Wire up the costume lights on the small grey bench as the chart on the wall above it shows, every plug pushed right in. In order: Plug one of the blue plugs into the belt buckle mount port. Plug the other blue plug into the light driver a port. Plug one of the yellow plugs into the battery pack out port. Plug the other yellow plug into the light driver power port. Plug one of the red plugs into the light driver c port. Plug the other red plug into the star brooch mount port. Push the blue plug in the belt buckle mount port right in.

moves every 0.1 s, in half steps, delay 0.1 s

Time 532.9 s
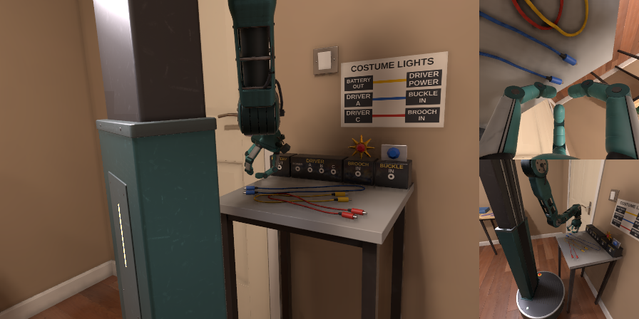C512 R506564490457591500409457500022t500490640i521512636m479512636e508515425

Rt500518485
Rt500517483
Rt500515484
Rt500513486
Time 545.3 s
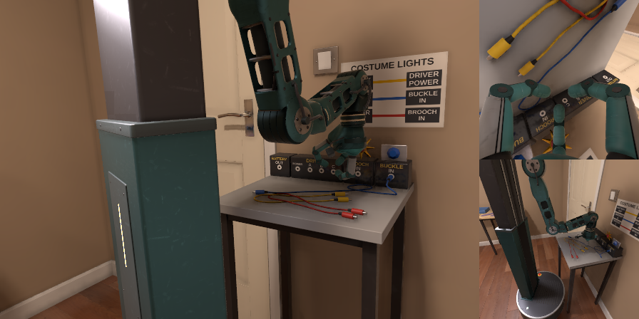C512 R559558471478580555470441575032t500476636i521512636m479512637e520518408

R394510516488422491500
R395512517486422485500
R395514517487424480500
R398514518492428483500
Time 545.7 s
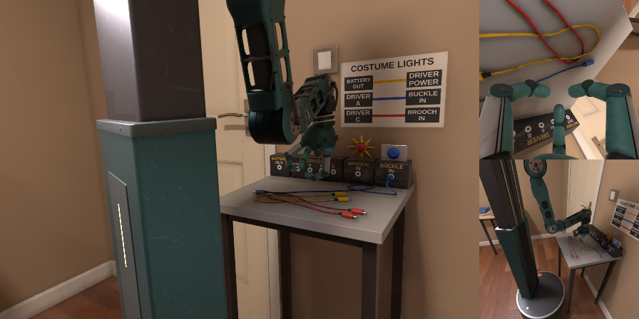C512 R536561474459586530430449550032t500476636i521512636m479512637e515519410

R407512516497434492500
R427510513498450497500
R450508508500466497500
R475504504502482499500
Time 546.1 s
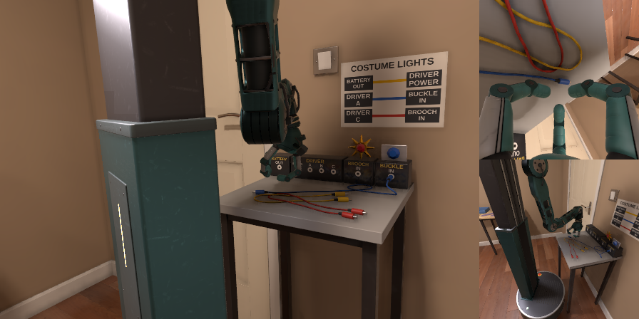C512 R517564476458591506410458514032t500476636i521512636m479512637e510519413

R493500500501494502500
hold
hold
hold
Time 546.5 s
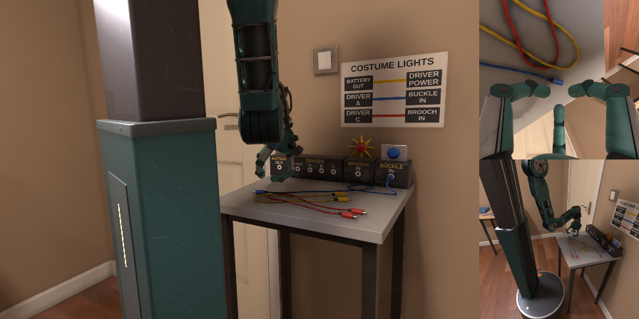C512 R513564477458591503409458507032t500476636i521512636m479512637e509519413

hold
R501500502
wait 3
Rt500509507
hold
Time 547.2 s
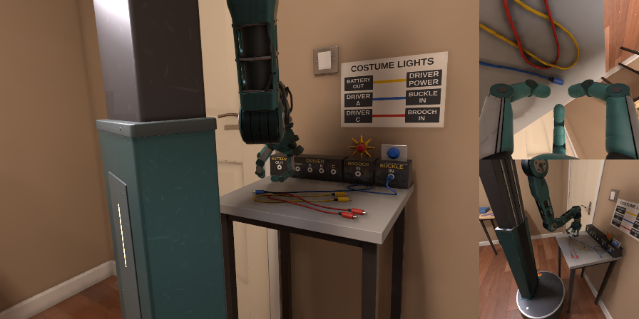C512 R514564477458591503410458507032t500476636i521512636m479512637e509519413

Rt500517497
Rt500521489
Rt500521487
Rt500519486
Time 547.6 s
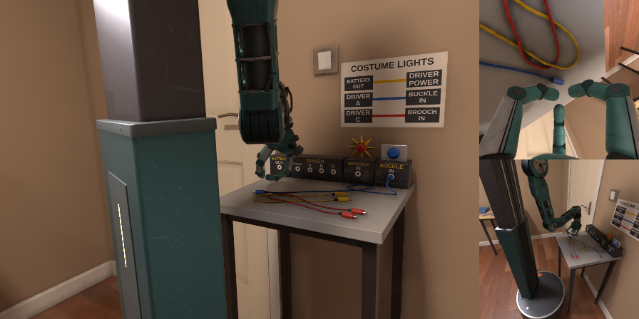C512 R514564477458591503410458507019t500495636i521512636m479512637e509519413

Rt500517484
Rt500516484
Rt500514485
Rt500510488
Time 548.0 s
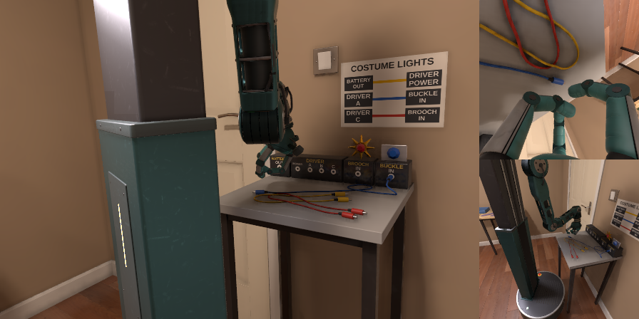C512 R514564477458591503410458507029t500519617i521512636m479512637e509519413

Rt500506493
Rt500502498
R500504500t500501500
R500518503
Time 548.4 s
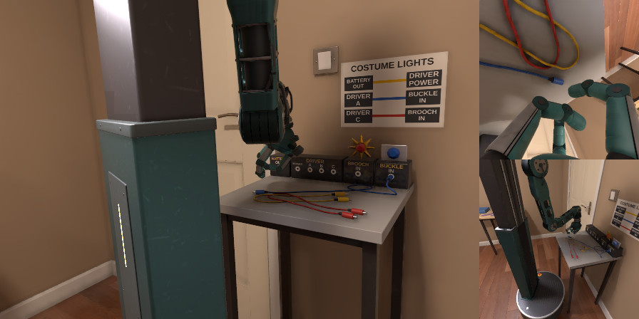C512 R514564477458591503410458507035t500529606i521512636m479512637e509519413

R500536503500498500500
R500550503500496500500
R500554503500496500500
R500542503
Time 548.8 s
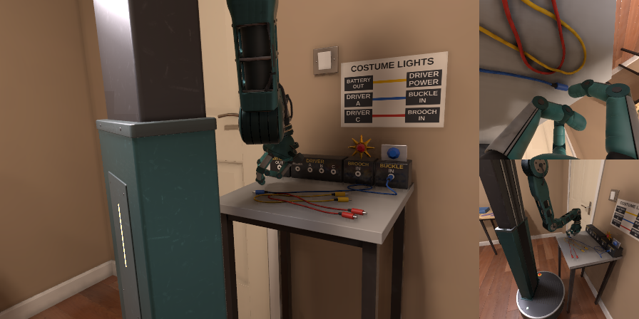C512 R514571477458591502410458506036t500530606i521512636m479512637e509519413

R501526502
hold
hold
R499500498
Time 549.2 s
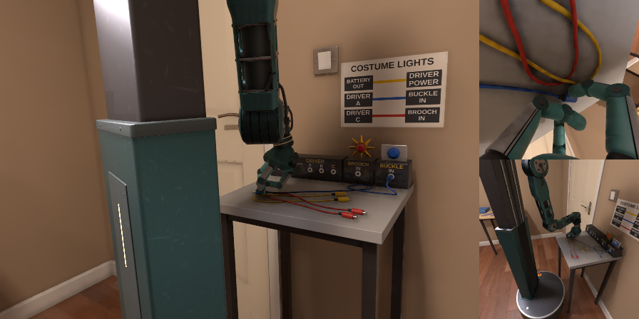C512 R514577478458591502410458505036t500530606i521512636m479512637e509519413

hold
R500500500
hold
Ri493496502m507496502
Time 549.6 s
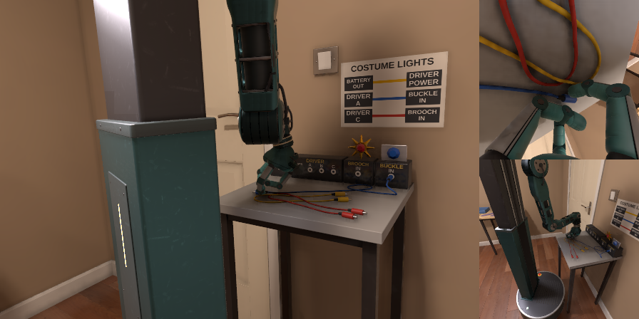C512 R514577478458591502409458505036t500530606i521512636m479512637e509519412

Ri492495501m508495500
Ri489494494m512493493
Ri488493491m513493490
Ri488493490m512493490
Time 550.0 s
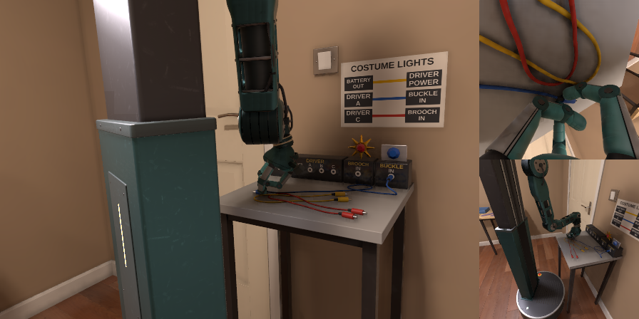C512 R514577478458591502409458505024t500530606i514508636m487508636e509519412

Ri488493490m512493490
Rt500499498
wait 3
R501478502500502500500
R504456502500508500500
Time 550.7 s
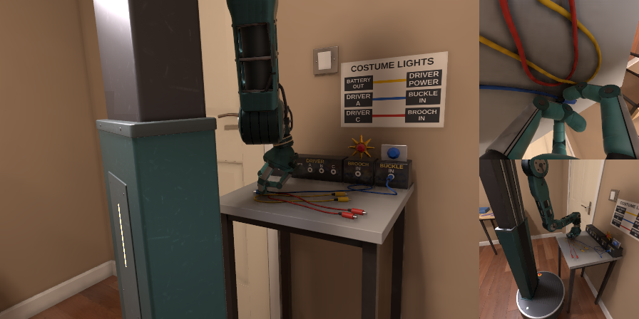C512 R514577478458591502409458505023t500529604i514508636m487507635e509519412

R519450508500534500500
R532460516500562500500
R539474521500576503500
R539486521502580506500
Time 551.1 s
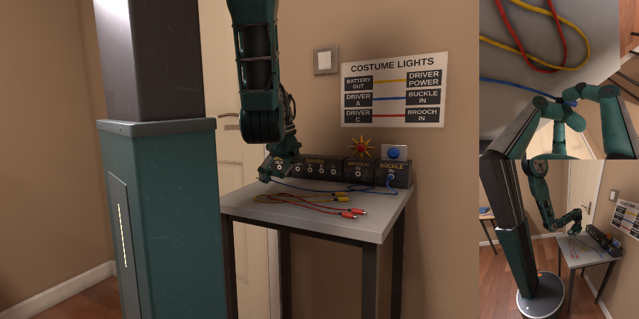C512 R517568479460591512413458526021t500529604i513507634m488507634e510518413

R539492521506580511500
R537492522512580513500
R535494523513580510500
R535496523510580507500
